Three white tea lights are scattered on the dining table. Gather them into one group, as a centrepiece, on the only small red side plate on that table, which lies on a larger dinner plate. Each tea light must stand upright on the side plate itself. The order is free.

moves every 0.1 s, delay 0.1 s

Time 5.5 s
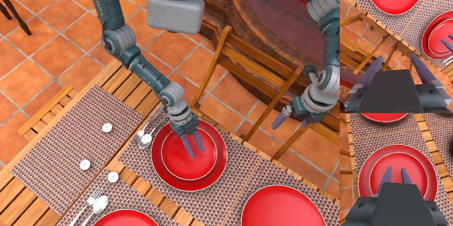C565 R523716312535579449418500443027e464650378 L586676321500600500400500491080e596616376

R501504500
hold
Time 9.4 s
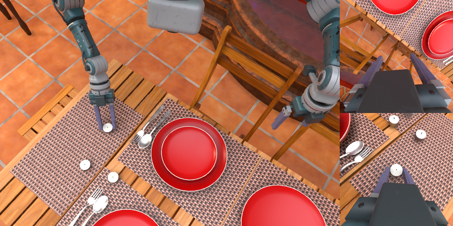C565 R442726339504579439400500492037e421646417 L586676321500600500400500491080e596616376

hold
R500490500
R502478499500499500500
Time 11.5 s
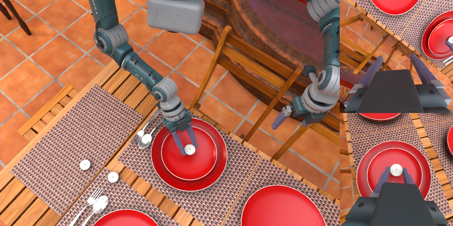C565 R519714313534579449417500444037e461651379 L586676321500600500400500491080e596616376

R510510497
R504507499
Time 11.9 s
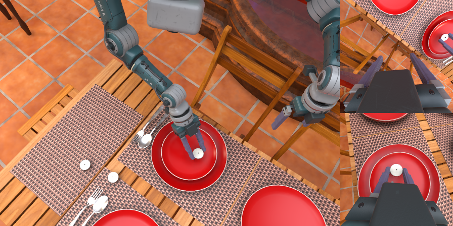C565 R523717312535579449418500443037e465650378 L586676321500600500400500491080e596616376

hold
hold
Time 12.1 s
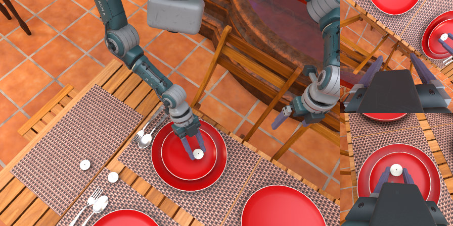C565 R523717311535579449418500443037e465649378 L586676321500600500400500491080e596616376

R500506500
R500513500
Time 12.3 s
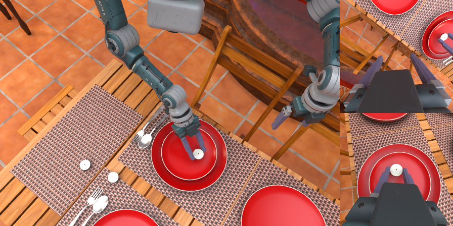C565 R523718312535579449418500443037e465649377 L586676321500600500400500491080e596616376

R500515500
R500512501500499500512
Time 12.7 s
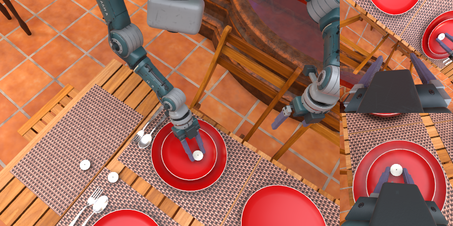C565 R524722312536579450418500442037e468648376 L586676321500600500400500491080e596616376

R499502500
hold
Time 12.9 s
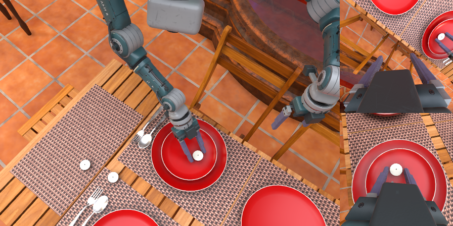C565 R523723312535579450418500443049e468648376 L586676321500600500400500491080e596616376

hold
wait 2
R499487500
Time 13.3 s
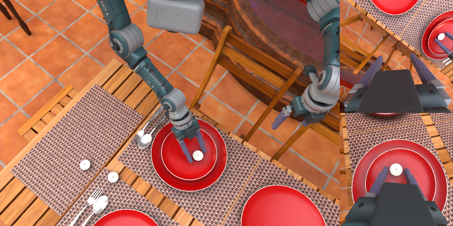C565 R523723312535579450418500443049e469648376 L586676321500600500400500491080e596616376

R495475499500501500500
R480472495500505500500
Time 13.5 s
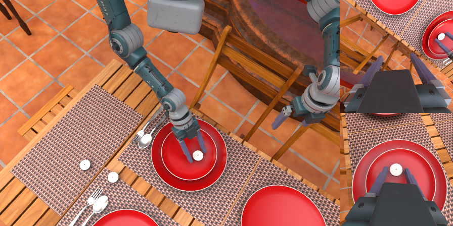C565 R523718311535579449418500443049e465649378 L586676321500600500400500491080e596616376

R463478490500509500506e467507504
R449488486500513500500
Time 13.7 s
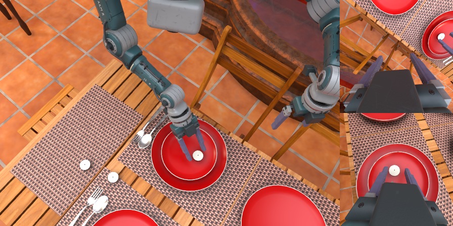C565 R519714310533579448416500446049e459651379 L586676321500600500400500491080e596616376

R441495484500515500500
R438500484500516500500
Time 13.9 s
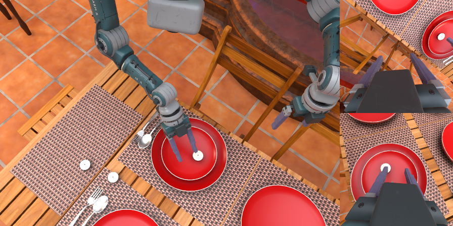C565 R509712308529579446411500454049e453652380 L586676321500600500400500491080e596616376

R438501484500516500500
R438501484500517500500
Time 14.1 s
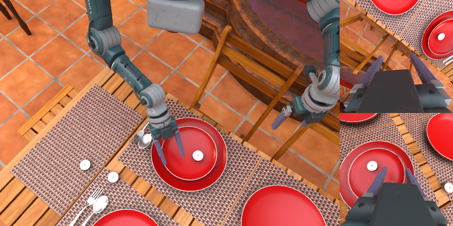C565 R493712304521579442406500466055e447652381 L586676321500600500400500491080e596616376

R438501484500518500500
R439501484500517501500
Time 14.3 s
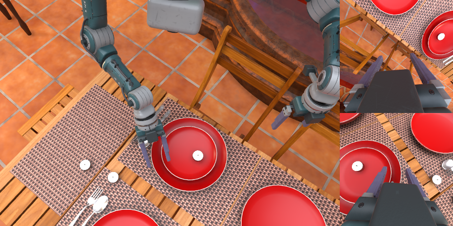C565 R484712302516579441403501474055e443652382 L586676321500600500400500491080e596616376

R441501485500516501500
R446501486500514501500
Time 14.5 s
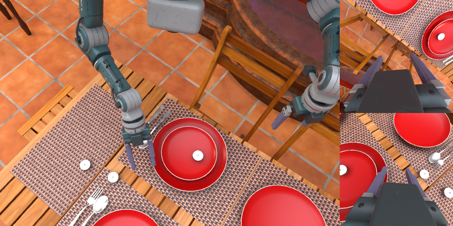C565 R472713299509579440401500485055e440651382 L586676321500600500400500491080e596616376

R452502488499511500500
R463503491499508500500
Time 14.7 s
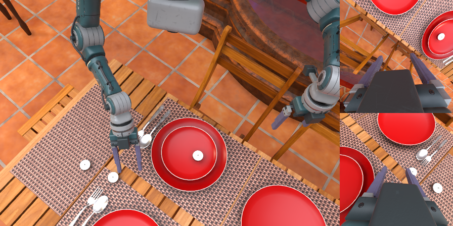C565 R462713296503579439400500495055e438650382 L586676321500600500400500491080e596616376

R471504493500506500500
R483504496500504500500
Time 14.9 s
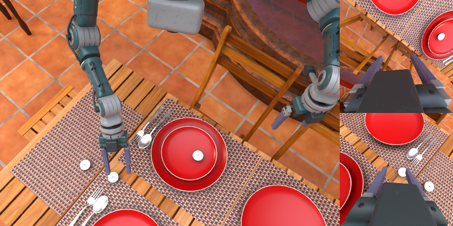C565 R455714295501579438400500499055e436649381 L586676321500600500400500491080e596616376

R491504498
R497503500500501501500
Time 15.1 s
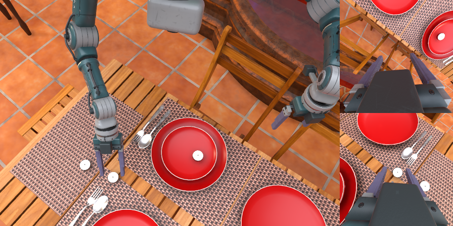C565 R452715294499579438400501502055e436649381 L586676321500600500400500491080e596616376

hold
hold
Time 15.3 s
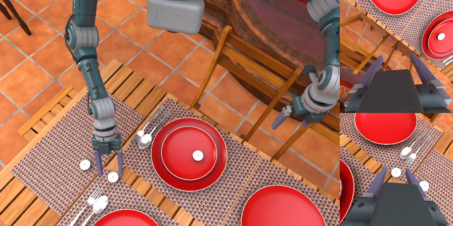C565 R451715294498579438400500502055e436649381 L586676321500600500400500491080e596616376

hold
R500509500
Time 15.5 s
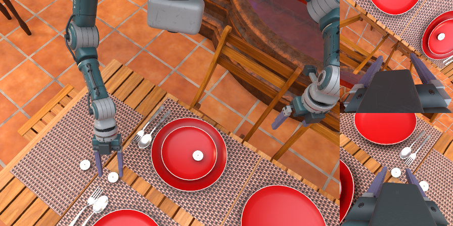C565 R451715294498579438400500502055e436649381 L586676321500600500400500491080e596616376

R500518500
R501523500
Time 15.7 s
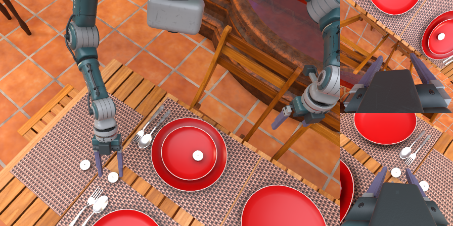C565 R451717294498579439400500502055e438649380 L586676321500600500400500491080e596616376

R501521500500500500484
R500517500
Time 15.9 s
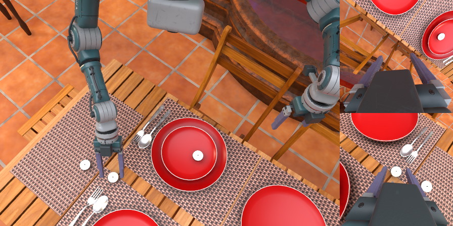C565 R451722294498579439400500502055e440649378 L586676321500600500400500491080e596616376

R499513500
R500507500
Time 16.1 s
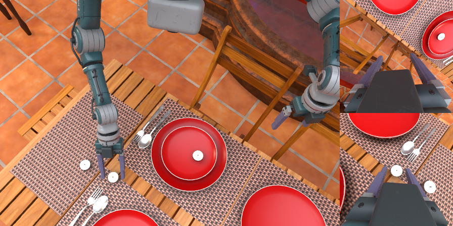C565 R451725294498579439400500502055e442649377 L586676321500600500400500491080e596616376

hold
hold
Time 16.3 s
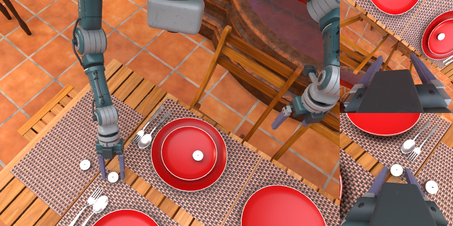C565 R451726294498579439400500502042e443649377 L586676321500600500400500491080e596616376

R500500500500500500488
R500501500
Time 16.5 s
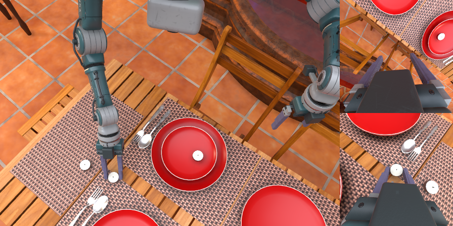C565 R451726294498579439400500502037e443649377 L586676321500600500400500491080e596616376

hold
hold
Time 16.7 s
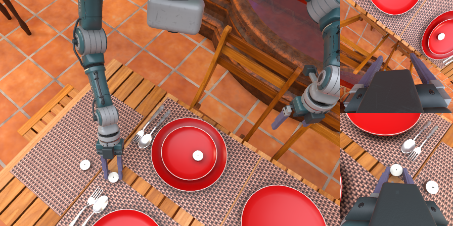C565 R451726294498579439400500502036e443649377 L586676321500600500400500491080e596616376

R500490500
R502479501500498500500
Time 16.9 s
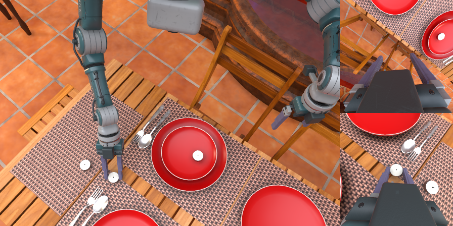C565 R452725294498579439400500502036e442649377 L586676321500600500400500491080e596616376

R511470503500493500500e477499511
R523470506500487500500
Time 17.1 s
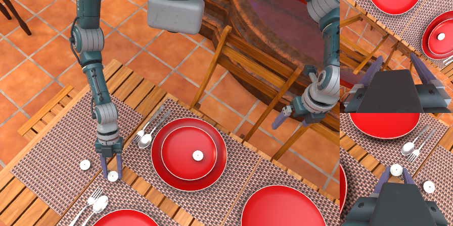C565 R454718295502579438400499497036e438649380 L586676321500600500400500491080e596616376

R535477510500483499500
R542486512500481499500
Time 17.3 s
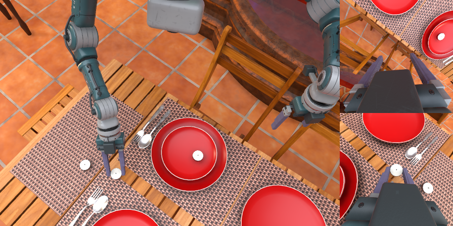C565 R459714296507579439401500488036e434649381 L586676321500600500400500491080e596616376

R545494512500480499500
R544497511500480500500
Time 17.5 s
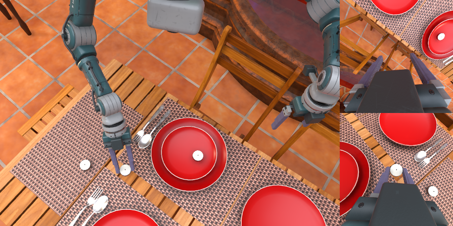C565 R470713299517579441404500472036e434649381 L586676321500600500400500491080e596616376

R542498511500480500500
R542499512500480500500
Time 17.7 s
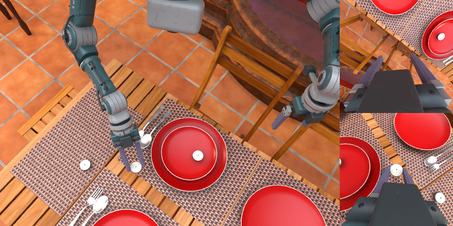C565 R478712301525579444409499459036e435649380 L586676321500600500400500491080e596616376

R542499512500480499500
R542499513500480499500
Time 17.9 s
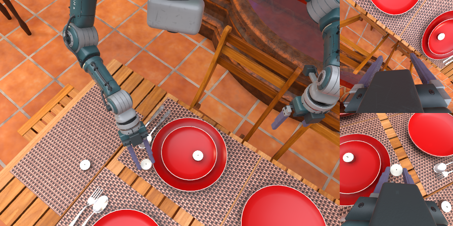C565 R484712303530579446413500451036e436648379 L586676321500600500400500491080e596616376

R543499514500480500500
R544501514500481500500
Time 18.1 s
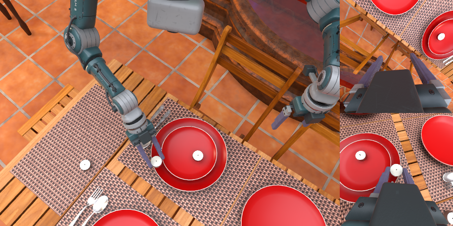C565 R493712305537579451421500439036e438648376 L586676321500600500400500491080e596616376

R543503513500483500500
R538505512501485500500
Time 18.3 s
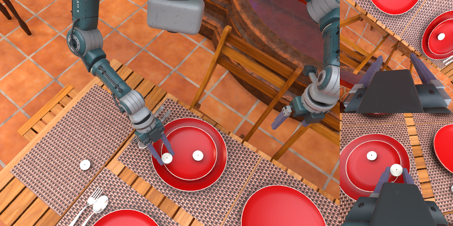C565 R501713308543579456428500430036e441647374 L586676321500600500400500491080e596616376

R530508509501490500500
R521511506500494500500
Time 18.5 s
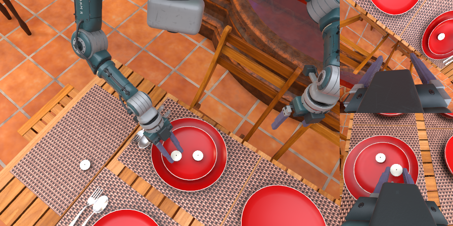C565 R508714310546579460434500425036e445647372 L586676321500600500400500491080e596616376

R511511504
R504507502
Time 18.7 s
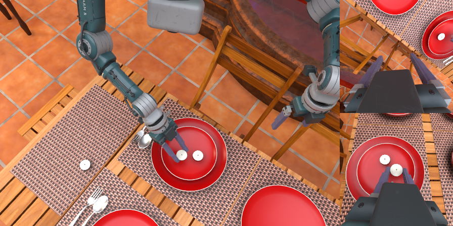C565 R511717311547579461436500423036e448647372 L586676321500600500400500491080e596616376

R500503500
hold
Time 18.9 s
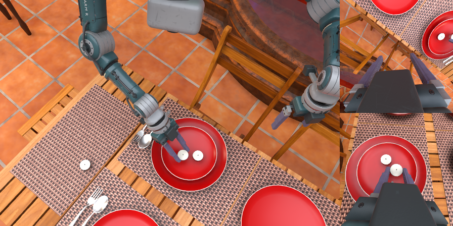C565 R510717311547579461436500423036e448647372 L586676321500600500400500491080e596616376

hold
R500500500
hold
R500504500
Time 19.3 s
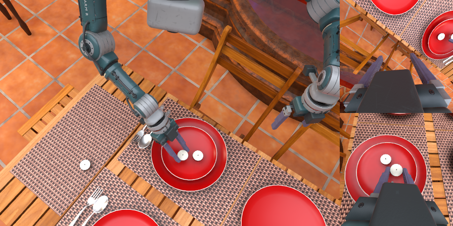C565 R510717311547579460436500423036e448647372 L586676321500600500400500491080e596616376

R500510500
R500514500
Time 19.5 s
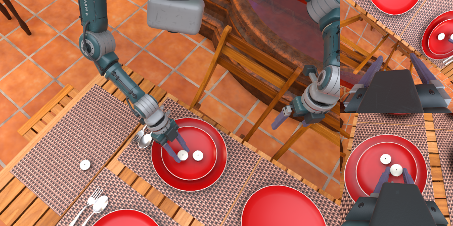C565 R510720310547579460436500423036e449647372 L586676321500600500400500491080e596616376

R500513500
R500509500500500500512
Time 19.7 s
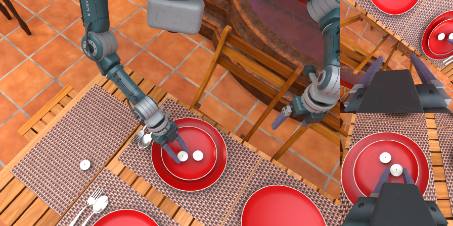C565 R510722310547579460436500423036e451647372 L586676321500600500400500491080e596616376

hold
hold
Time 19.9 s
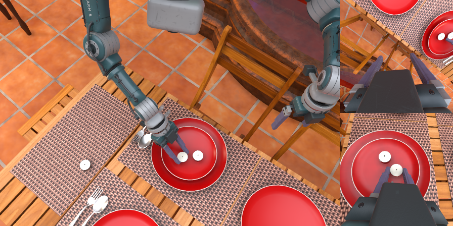C565 R510722310547579460436500423036e452647371 L586676321500600500400500491080e596616376

hold
R500501500
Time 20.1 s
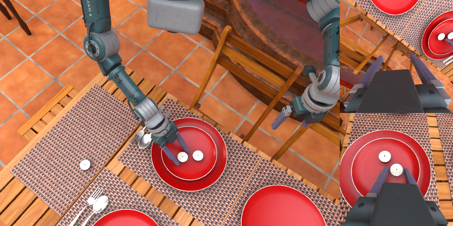C565 R511723311547579461436500423048e452647371 L586676321500600500400500491080e596616376

hold
hold
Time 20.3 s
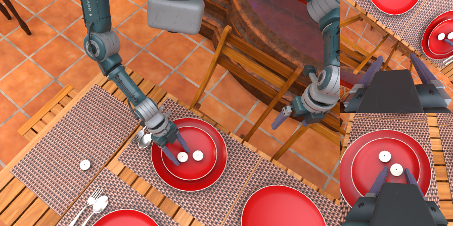C565 R510723310547579461436500423048e452647371 L586676321500600500400500491080e596616376

hold
R499487500500501500500
R495475500501503500500
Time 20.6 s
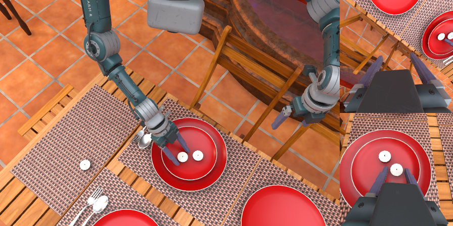C565 R510723311547579461436500423048e451647372 L586676321500600500400500491080e596616376

R478472498502508500500
R462478496503513501506
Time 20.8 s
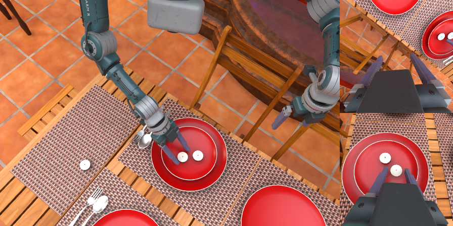C565 R509717310546579460434500425048e446648373 L586676321500600500400500491080e596616376

R450488495504518502500
R447496495505520502500
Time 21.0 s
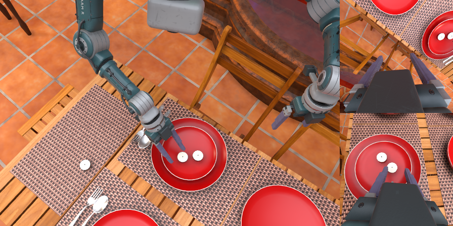C565 R501713310541580457427501432048e440648376 L586676321500600500400500491080e596616376

R446501495506521501500
R448501495505520501500
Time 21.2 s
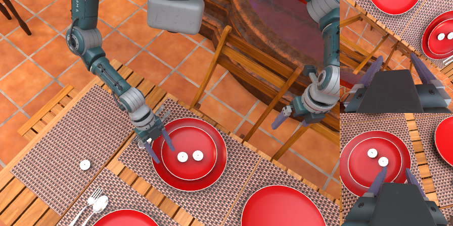C565 R488712309533583455416503446054e435648378 L586676321500600500400500491080e596616376

R450501495505520502500
R452501496505520502500e485496505
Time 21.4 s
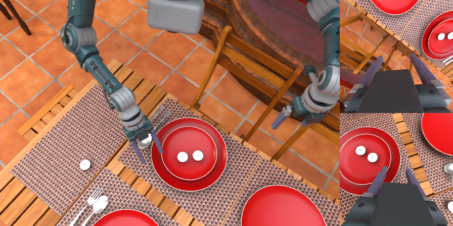C565 R480712308528584453411504454054e432647380 L586676321500600500400500491080e596616376

R452501496505521502500e487495503
R451501497505521502500
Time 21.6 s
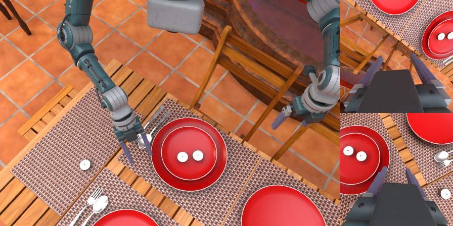C565 R471713307520586453406505467054e429646381 L586676321500600500400500491080e596616376

R452501497505521502500
R451501497505521502500
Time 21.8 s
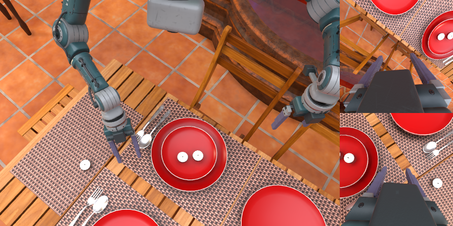C565 R461713307513588454402504481054e427645382 L586676321500600500400500491080e596616376

R450501497505521502500
R448501497506520502500
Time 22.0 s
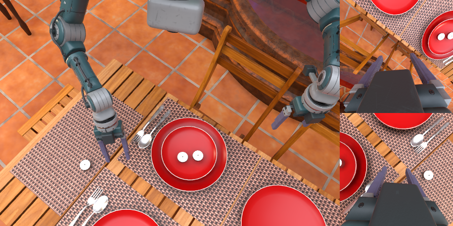C565 R452713306505589456400504495054e426645382 L586676321500600500400500491080e596616376

R449501497505518502500
R453502497504516502500
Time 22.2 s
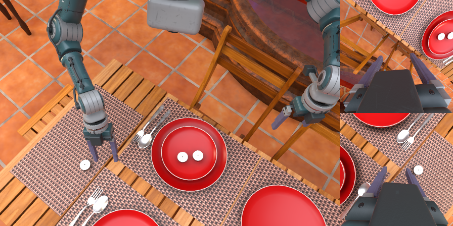C565 R442713306499591459400503509054e424643381 L586676321500600500400500491080e596616376

R461504498503513501500
R471504498502510501500
